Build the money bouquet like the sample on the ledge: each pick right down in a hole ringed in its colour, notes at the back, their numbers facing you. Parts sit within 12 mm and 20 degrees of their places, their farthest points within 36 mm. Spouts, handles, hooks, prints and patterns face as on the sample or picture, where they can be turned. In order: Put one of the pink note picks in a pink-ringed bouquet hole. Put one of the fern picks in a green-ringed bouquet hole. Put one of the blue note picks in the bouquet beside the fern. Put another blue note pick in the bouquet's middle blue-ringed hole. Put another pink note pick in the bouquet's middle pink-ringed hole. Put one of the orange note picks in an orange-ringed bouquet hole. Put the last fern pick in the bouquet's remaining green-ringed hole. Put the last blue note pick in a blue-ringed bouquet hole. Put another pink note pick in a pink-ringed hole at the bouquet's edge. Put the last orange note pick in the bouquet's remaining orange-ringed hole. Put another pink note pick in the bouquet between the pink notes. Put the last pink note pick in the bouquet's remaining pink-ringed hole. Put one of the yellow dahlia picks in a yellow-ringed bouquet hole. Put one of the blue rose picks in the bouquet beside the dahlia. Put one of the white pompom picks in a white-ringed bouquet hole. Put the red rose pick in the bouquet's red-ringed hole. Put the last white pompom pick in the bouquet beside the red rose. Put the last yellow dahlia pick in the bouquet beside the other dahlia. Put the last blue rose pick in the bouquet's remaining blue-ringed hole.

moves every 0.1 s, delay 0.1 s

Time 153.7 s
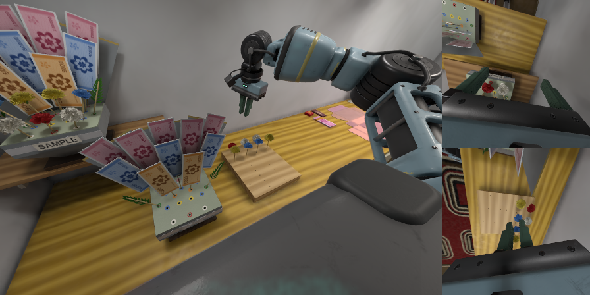C541 R524572379496599513425488565014e587528327 L365522297500600500410500457110e380503230 E474541

R535530525506490494500e515511496
R535531524505491494500e513510496
R534530524505491495500
R534530525505491494500
R534530525505491494500
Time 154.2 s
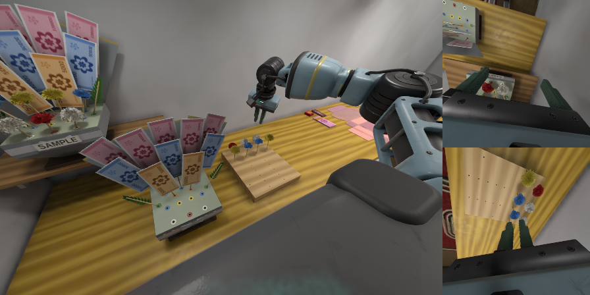C541 R543589393504597523413492549014e594535325 L365522297500600500410500457110e380503231 E474541

R534530525505491494500
R533531524504492494500
R531531523504492495500
R527528521504494496500
R523525518503496496500
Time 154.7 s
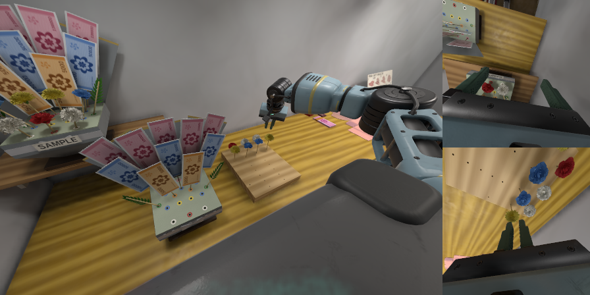C541 R559604405509595530407497536014e596541325 L365522297500600500410500457110e380503231 E474541

R516520514501497498500
R511515510501498499500
R505507505
hold
hold
